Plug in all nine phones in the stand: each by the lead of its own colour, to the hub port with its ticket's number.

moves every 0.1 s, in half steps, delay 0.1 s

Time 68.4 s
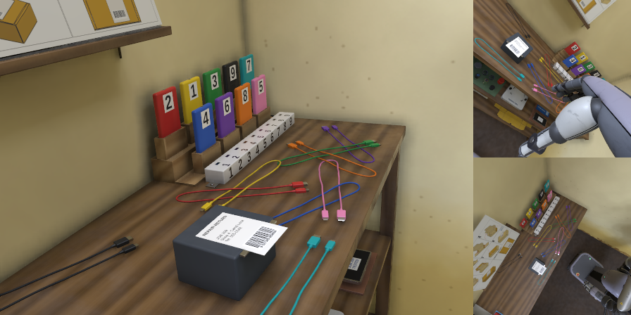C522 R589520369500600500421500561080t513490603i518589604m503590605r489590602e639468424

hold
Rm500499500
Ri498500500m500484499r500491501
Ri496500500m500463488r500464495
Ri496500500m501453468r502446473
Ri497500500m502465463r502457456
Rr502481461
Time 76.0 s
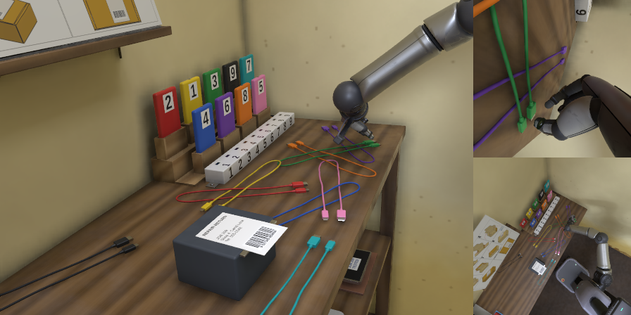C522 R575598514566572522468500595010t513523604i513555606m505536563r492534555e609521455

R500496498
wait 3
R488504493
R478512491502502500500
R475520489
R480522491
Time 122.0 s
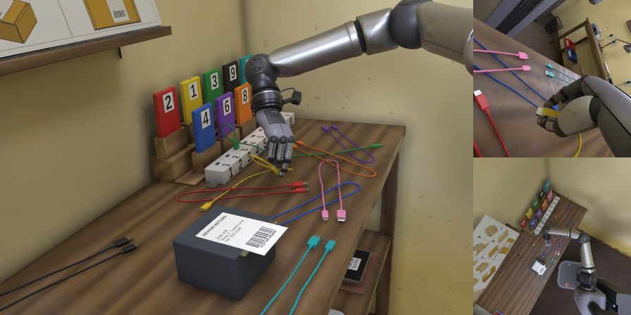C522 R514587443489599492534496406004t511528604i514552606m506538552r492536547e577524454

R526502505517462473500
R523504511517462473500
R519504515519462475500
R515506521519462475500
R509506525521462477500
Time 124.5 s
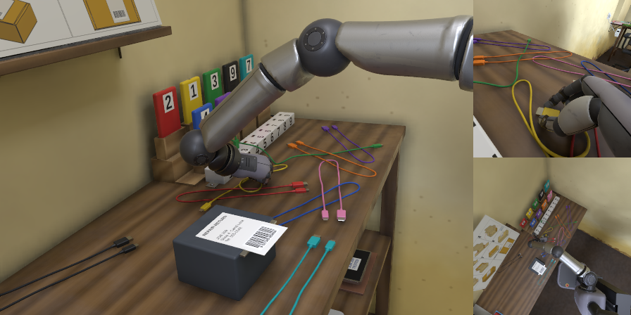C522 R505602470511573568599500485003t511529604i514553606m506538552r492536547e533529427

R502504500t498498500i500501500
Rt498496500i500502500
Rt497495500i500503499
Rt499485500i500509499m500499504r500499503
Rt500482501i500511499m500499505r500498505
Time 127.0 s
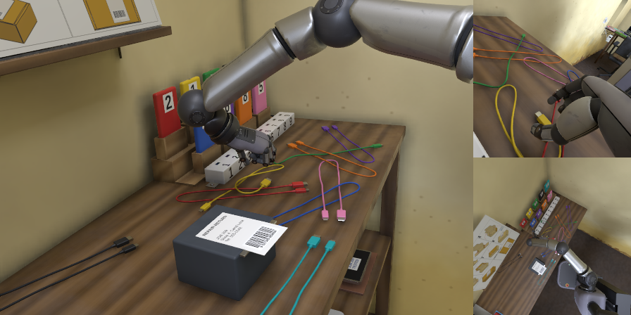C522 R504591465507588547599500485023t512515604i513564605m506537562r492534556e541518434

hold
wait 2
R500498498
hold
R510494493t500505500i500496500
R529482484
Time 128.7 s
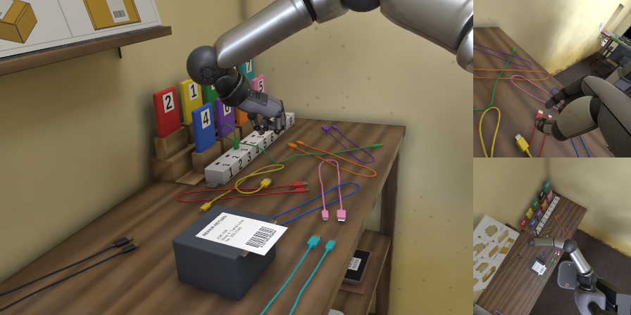C522 R510573462507590543599500485006t513526603i513552604m506537562r492534555e551506438

Rt500495501i499506501m500500501r500500501
hold
Rt500497501
R500490498e500494500
R502476498e500480500
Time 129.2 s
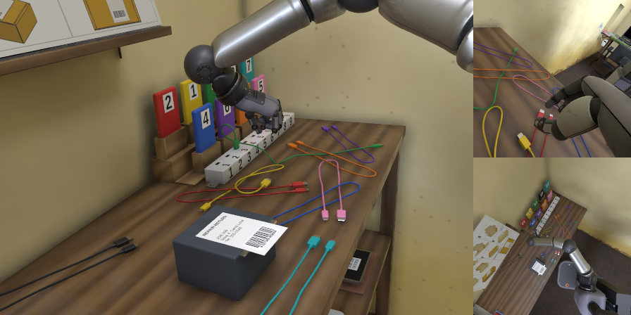C522 R510573462506590543599500485010t513523604i513555605m505537562r492534555e550506438

R502458498e502464500
R502444496e502452500
R502440496e502448500
R502444498e500450500
R502448498e500452500
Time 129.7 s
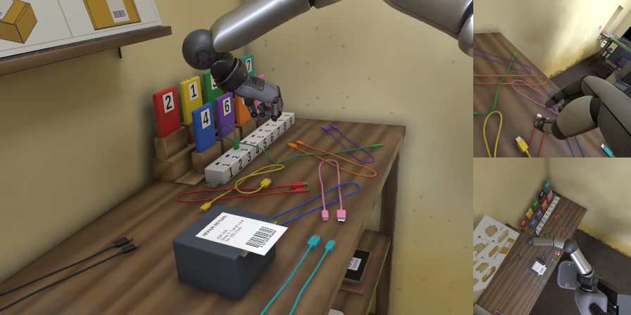C522 R510565462506590543599500485011t513523605i513556605m505537562r492534555e550499438

R500452498e498456502
R500448498e500452502
R500446498e500448502
R502446498e498444500
R502452498e496448500
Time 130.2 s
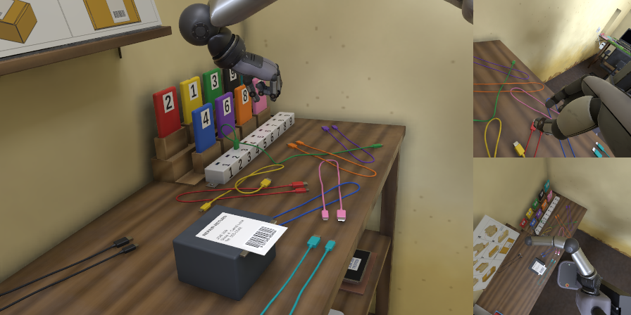C522 R510555462506590543599500485011t513523605i513556605m505537562r492534555e551489438

R502468498e496462500
hold
hold
R500496498
hold
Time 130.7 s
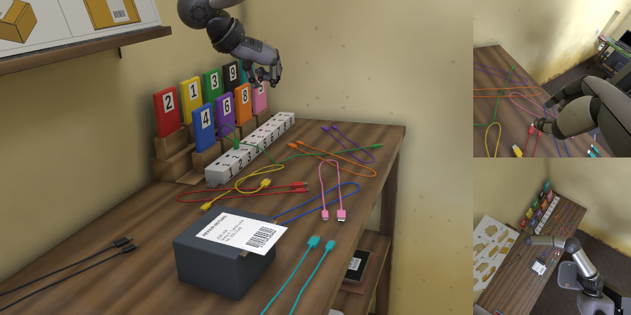C522 R510549462506590543599500485011t513523605i513556605m505537562r492534555e550482438

hold
hold
B500500499
B501503492
B503507480
B506512466
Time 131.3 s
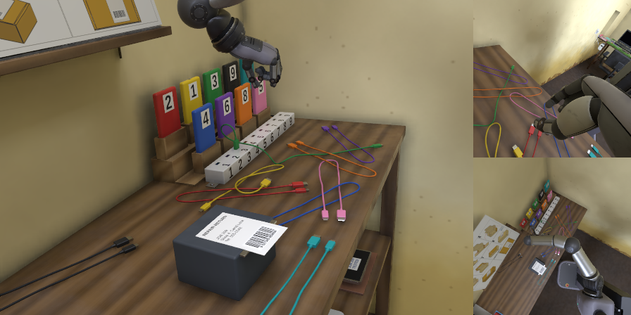C522 R510549463507590543599500484011t513523605i513556605m505537562r492534555e551481438

B508516453
B510520441
B512523432
B513525425
B514526421
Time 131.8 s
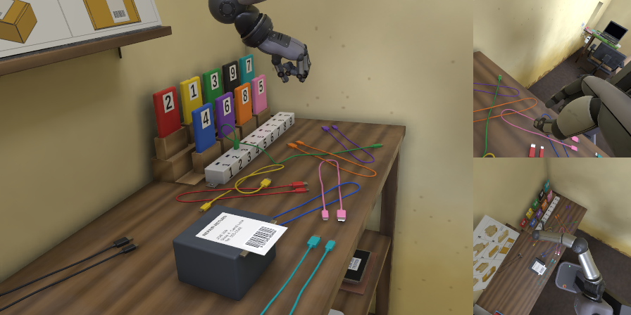C522 R527548469514590541594500467011t513523605i513556605m505537562r492534555e563481438

B514527420
B514526423
B513524427
B512522434
B509519443
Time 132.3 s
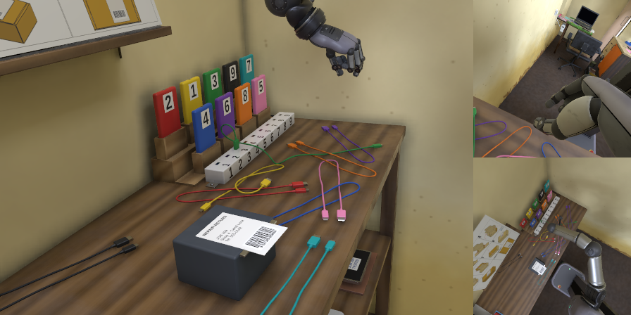C522 R556548473525590536582500443011t513523605i513556605m505537562r492534555e581481433

B507515455
B505511468
B503506483
hold
hold
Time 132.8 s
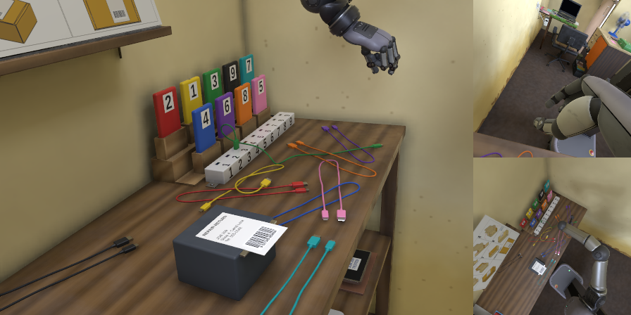C522 R571548472530590532573500431011t513523605i513556605m505537562r492534555e590481429

hold
hold
hold
R484506469496514504500
R471514444492528508500
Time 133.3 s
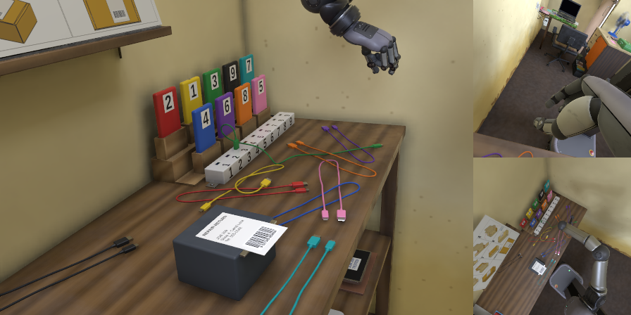C522 R571548472530590532573500431011t513523605i513556605m505537562r492534555e590481429

R456520422489540511500
R449522415489544513500
R443522415489546515500
R440522417489548515500
R438520421489548517500
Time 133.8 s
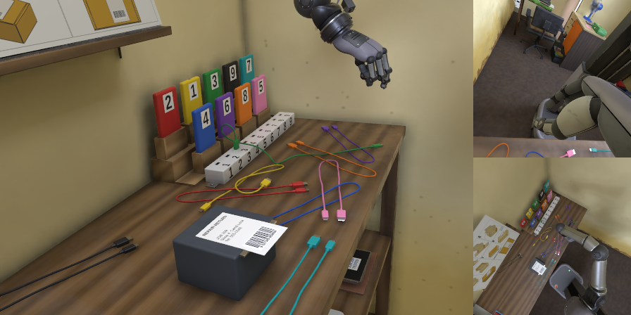C522 R563553458529594519554500416011t513523605i513556605m505537562r492534555e589482429

R436520426489548517500
R434518430491548518500
R431518436493548518500e506516506
R429518440493548520500
R427518446495546520500
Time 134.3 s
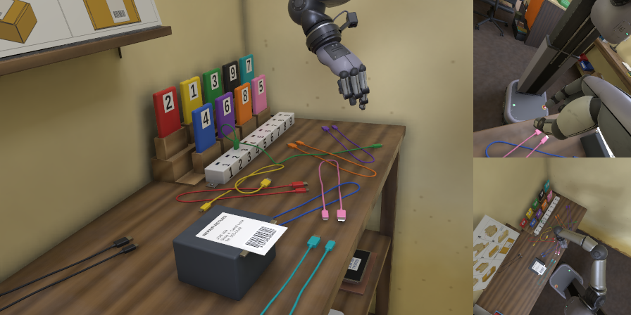C522 R549557443522597504523499403011t513523605i513556605m505537562r492534555e589484430

R426518452497546520500
R424518458497546520500
R424518464499548520500
R424518470499548520500
R425516476501548520500
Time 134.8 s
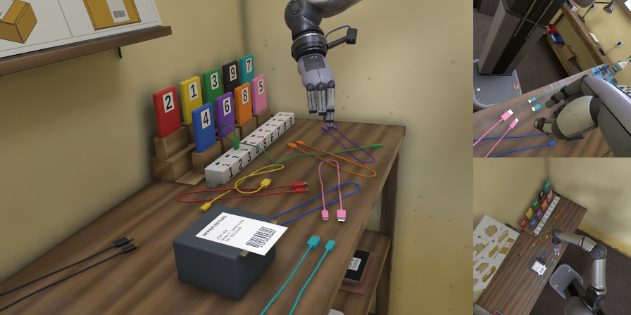C522 R534561433509600496491497400011t513523605i513556605m505537562r492534555e589487431

R427518482503546520500
R429518488505546520500
R428518492507546520500
R430516498507548520500
R434516502507548520500
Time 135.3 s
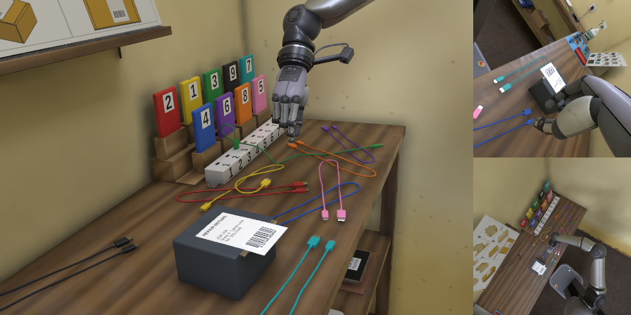C522 R518565430494600497460495408011t513523605i513556605m505537562r492534555e589489431

R437516509509546519500
R441518513511546519500
R443518517511546517500
R447518521511546517500
R453518525513546515500
